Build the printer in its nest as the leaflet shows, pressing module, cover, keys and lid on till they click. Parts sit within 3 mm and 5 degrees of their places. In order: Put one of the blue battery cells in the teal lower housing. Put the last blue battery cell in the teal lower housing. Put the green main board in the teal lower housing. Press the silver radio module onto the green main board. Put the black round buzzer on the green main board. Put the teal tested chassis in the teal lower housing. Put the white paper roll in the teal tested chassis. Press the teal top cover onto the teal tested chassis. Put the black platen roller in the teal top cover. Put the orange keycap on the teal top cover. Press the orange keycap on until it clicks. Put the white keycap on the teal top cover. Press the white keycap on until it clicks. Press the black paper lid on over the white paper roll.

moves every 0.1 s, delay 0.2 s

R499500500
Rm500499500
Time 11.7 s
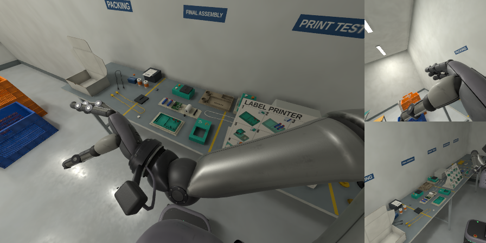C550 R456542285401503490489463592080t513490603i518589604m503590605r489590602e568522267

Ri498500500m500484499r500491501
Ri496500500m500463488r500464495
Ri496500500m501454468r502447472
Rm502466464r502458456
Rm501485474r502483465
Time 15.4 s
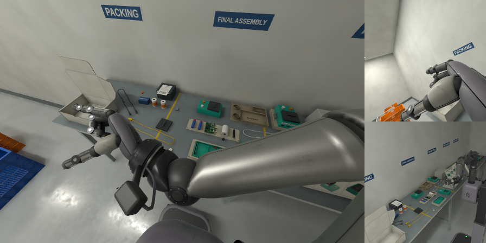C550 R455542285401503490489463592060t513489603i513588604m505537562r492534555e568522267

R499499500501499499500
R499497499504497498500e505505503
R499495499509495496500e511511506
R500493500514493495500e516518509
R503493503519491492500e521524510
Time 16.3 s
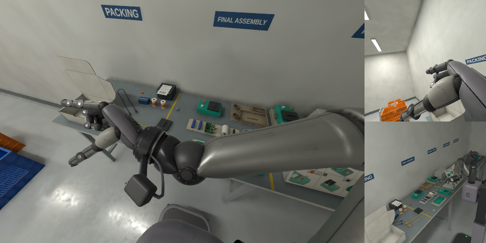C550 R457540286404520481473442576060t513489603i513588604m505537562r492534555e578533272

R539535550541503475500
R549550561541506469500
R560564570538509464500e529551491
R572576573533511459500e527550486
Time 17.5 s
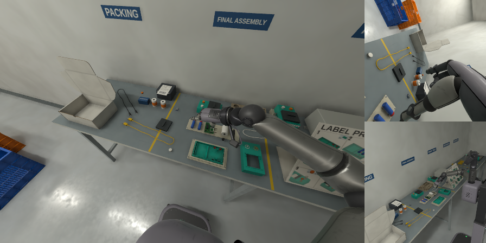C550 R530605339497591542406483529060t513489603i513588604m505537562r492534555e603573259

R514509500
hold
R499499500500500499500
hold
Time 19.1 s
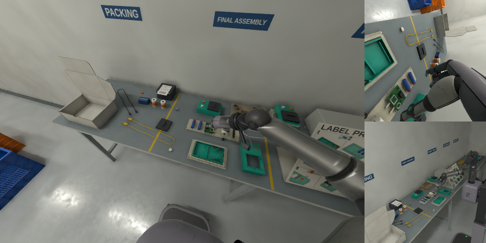C550 R542611339513591540405500532055t513493604i513583606m505537562r492534555e603571258

R470517546t500512500i500491499e471507546
R467525551t500512500i500488500e466512548
R466528552t500512500i500488500e461516545
R466529551t500503500i500496500
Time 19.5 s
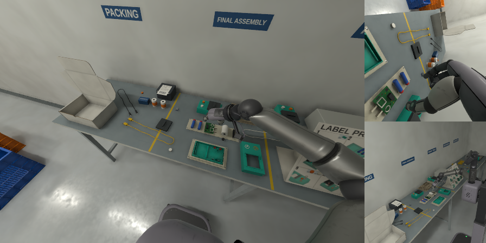C550 R535612351513591540405500532031t513509605i513569605m505537562r492534555e595572272

R467531549501499500500t501518496i502482496m500500498r500500498
R470535545t500503500i500497500m501500500r500500501
R479540532t500505499i500495499r500500501
R488543517t499495501i499506501m500500501e476525511
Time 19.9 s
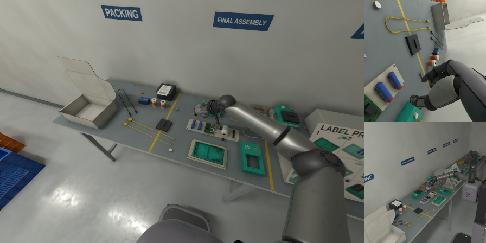C550 R524623370513591540405500531009t513523603i514554604m505536561r492534554e579579287

R495537506i499504501
R498527501
R499514500
R499506499
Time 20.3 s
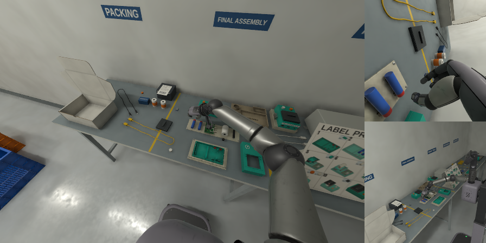C550 R519636376513591540405500531014t512520604i513558605m505536562r491534556e572585290

hold
hold
hold
hold
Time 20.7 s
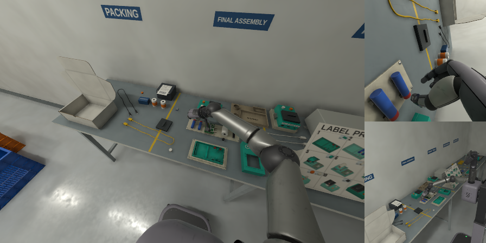C550 R519639376513591540405500531016t512519604i512559605m505536562r491534556e572586290

hold
R500499499
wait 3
R500508499
R500516499500501500500
R500522499
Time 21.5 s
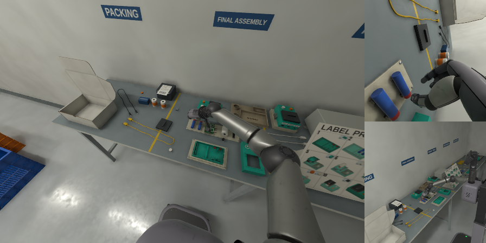C550 R520639376513591540405500531016t512519604i512559605m505536562r491534556e572586290

R500521500
R499517500
R499513500
hold
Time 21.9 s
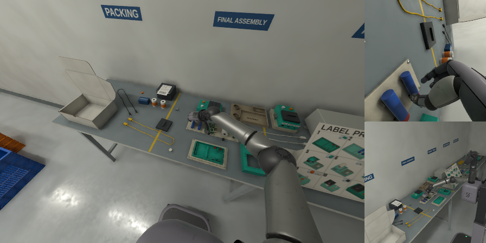C550 R520646376513591540405500532016t512519604i512559605m505536562r491534556e571589289

hold
R499500499
hold
hold
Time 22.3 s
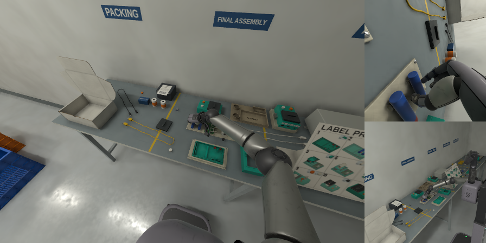C550 R520649376513591540405500532016t512519604i512559605m505536562r491534556e570591290

Rt500505500i500494500
hold
Ri500494500
Rt500504500i501494500
hold
Rt500501500i500499499
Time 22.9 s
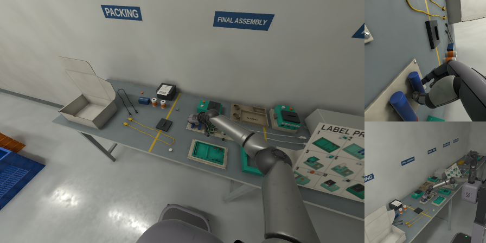C550 R520649376513591540405500532009t512524604i513554606m505536562r491534556e570591290

Rt501505498i501492497r500500499
Rt501512496i502486495m500500497r500500497
Rt501516494i503481493
Rt501515495r500500498
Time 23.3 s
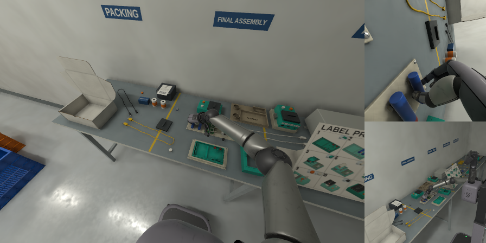C550 R520649376513591540405500532006t513525604i513552605m505537562r491534555e570591290

R500492499t502515495m500500497r500500498
R500480499t502512497i503485495r500500498e504494501
R502465496499500498500t501508498i502491497m500500497r500500498
R505452489499500496500t500506498i501493498m500500497r500500498
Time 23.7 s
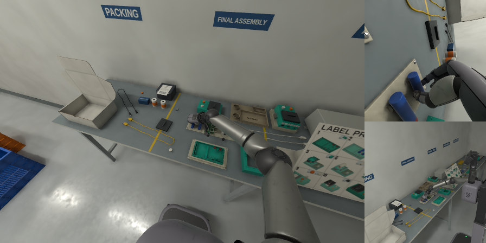C550 R520648376513591540405500532005t513526604i513550605m505537558r492534552e571590289

R512454476498500493500t500507498r500500498
R522468458496500489500t501508498m500500498r500501498e535469483
R529485445495500486500t501510497i501491497m500501498r500501498e539476475
R533495438494500484500t501512496i502489496e539479471
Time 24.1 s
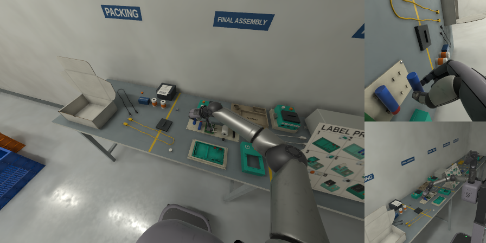C550 R523633371518590539405506532006t513525604i513551605m505537555r492534549e579579286

R534498436494500483500t501514496i502487495r500501499e536481468
R534500436494500483500t502515496i503485495m500500499r500501499
R535500436494500483500t502516495i503484494
R534501436494500484500
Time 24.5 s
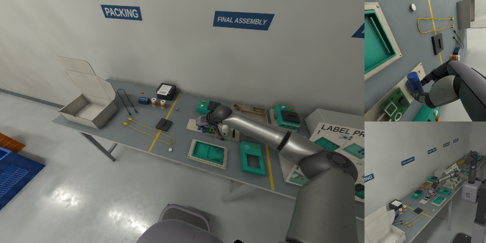C550 R535631349536588533408526530006t513525604i513550605m505538553r491535548e592572275

R530509444495500486500e522496469
R523522457496500489500e514506478
R514531473497500493500e506512490
R506530487498500496500e503513497
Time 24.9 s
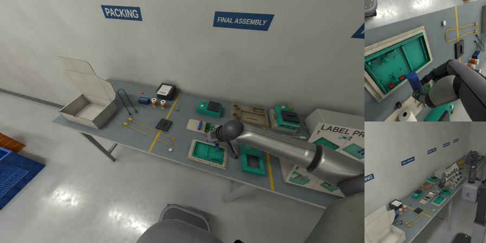C550 R546632330550582529414542529005t513526604i514550606m506538553r491536547e599569266

R501520495t501513496i501486495
R499511498t501508498i500491497
R499504500t501506498i501493498
hold
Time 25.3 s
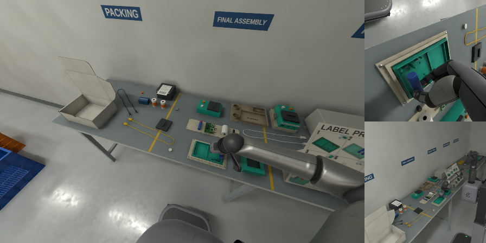C550 R550642323555579526417548528006t513526604i513550605m506538553r491536547e601574264

Rt501507498
Ri501493498m500500501
hold
hold
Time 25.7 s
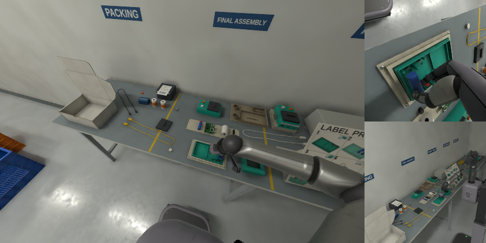C550 R550643323555579526417548528006t513525604i513551606m506538553r491536547e601574264

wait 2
R498500500499499500500
R497500500
R496500501499498500500
R496500501
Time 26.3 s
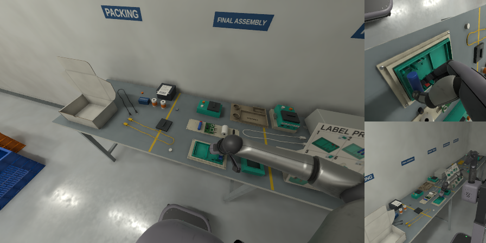C550 R550643323555580526417548527006t513525604i513551606m506538553r491536547e600574264

R497501500
hold
hold
R499501500
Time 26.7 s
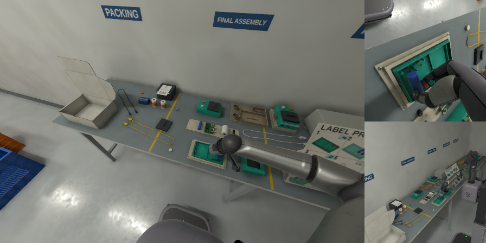C550 R549643324554580526416548525006t513525604i513551606m506538553r491536547e600574265

R499504500
R499508500
R499509499
R499509499
